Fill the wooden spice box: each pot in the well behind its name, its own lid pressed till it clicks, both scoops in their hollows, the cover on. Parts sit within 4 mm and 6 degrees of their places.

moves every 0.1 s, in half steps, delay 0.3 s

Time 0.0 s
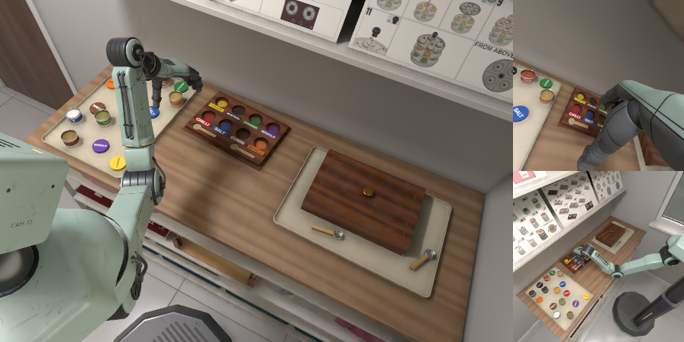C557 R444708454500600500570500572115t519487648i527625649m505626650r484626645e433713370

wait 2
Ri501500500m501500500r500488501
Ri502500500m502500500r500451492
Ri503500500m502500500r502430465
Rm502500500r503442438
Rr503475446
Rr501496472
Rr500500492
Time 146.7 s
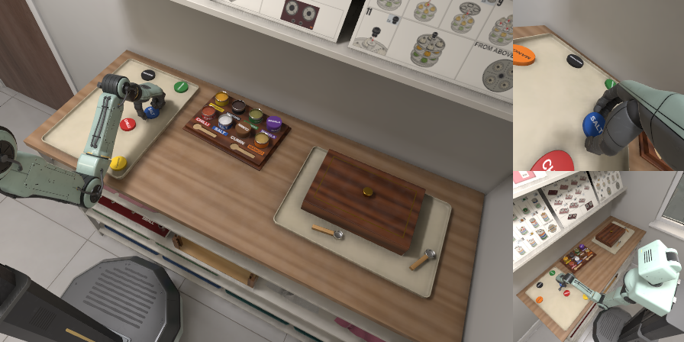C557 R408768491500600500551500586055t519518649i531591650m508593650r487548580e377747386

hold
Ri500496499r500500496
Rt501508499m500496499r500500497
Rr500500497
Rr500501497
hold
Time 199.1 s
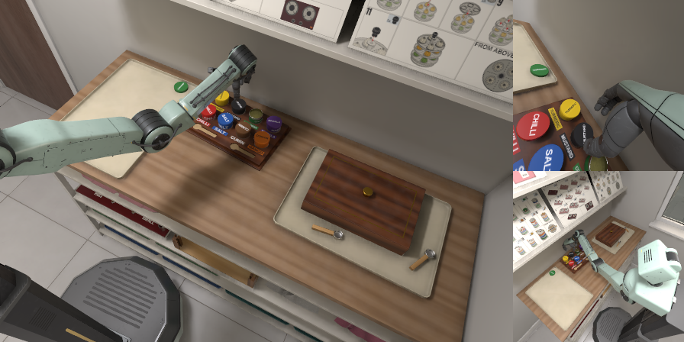C557 R490736496500600499504501600065t520514649i531597650m508598650r487549578e433703411

R407500549500516500500
R405500549500516500500
R405502549500514500500
R405502549500514500500
R405500549500516500500
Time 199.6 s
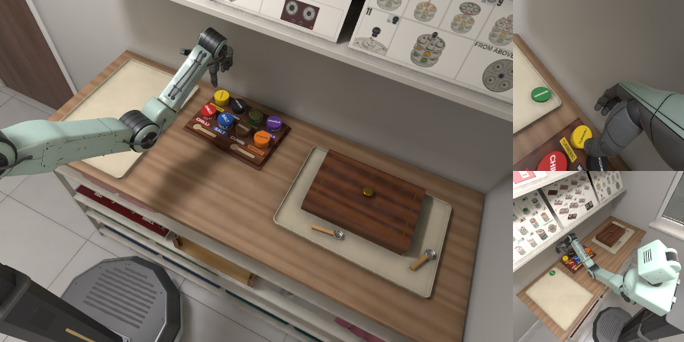C557 R468734508500600499518501598064t520514649i531597650m508598650r487549579e419712417

R405500549500516500500
R409502547500514500500
R425510540500512500500
R446524529501510498500
R465556518501510498500
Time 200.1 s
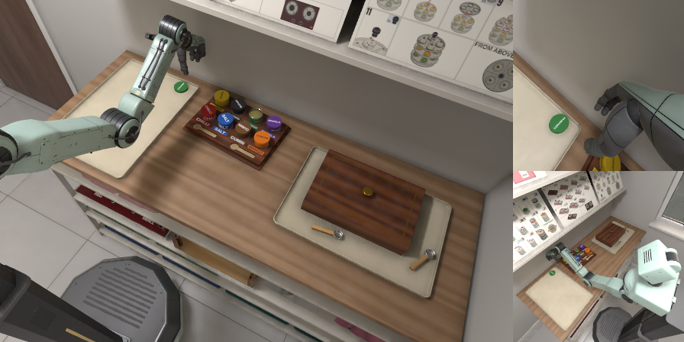C557 R441734522500600499533501595064t520514649i531597650m508598650r487549579e403715423

R480584509500512500500
R492594504502508501500
R497588500503504500500
R501564498
R501538498
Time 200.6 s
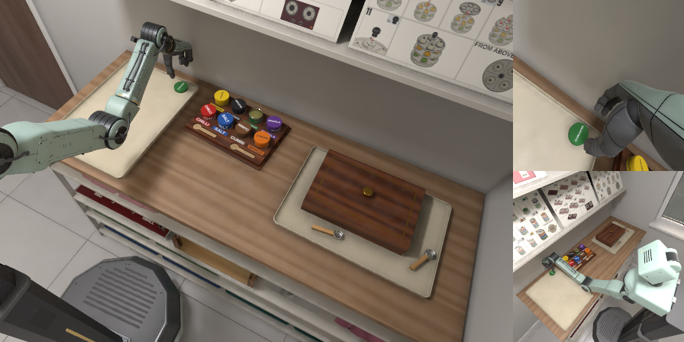C557 R432751527500600499542501591064t520515649i531597650m508598650r487549579e395721422

R501516498500500500500
hold
R500500500
hold
hold
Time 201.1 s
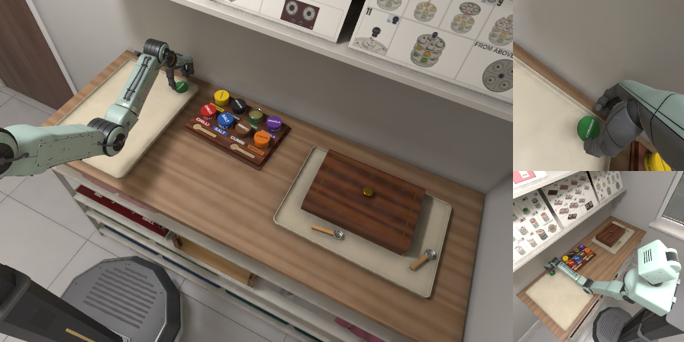C557 R432761527500600500543500591064t520515649i531597650m508598650r487549579e394723420

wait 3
R500498500500512500500
R500494500500524500500
R500494500500532500500
R499494502500536500500
R499496502500536500500
R500494500498536499500
R500494500498538499500
